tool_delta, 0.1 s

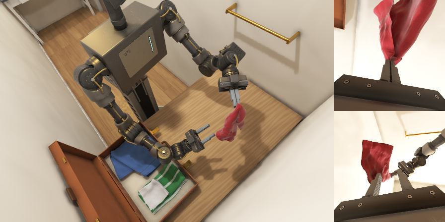R 94 843 343, 79 -53 30, -36 0 93, 44. L 192 655 376, 2 11 -99, 100 1 2, 2. Base. Camera 1927, -12 87 48, 99 14 0

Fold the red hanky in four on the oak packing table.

R500500500 L500500500500500500499 B500500500
